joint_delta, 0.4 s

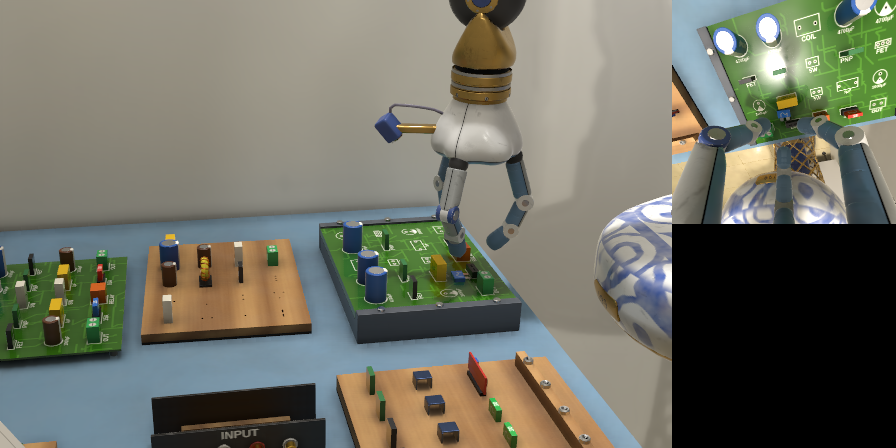R joints -44 15 -51 137 22 34 106, 362 -17 81, 1 0 -100, -65 -76 -1, 36, tips 0 -26 146, 23 13 146, -22 13 146. Torso joints 480. Base. Camera 604 848 455, -11 -92 -38, -99 11 1

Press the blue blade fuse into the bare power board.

R500500500500500500500600t500447501i545526501m455526501 B500500500
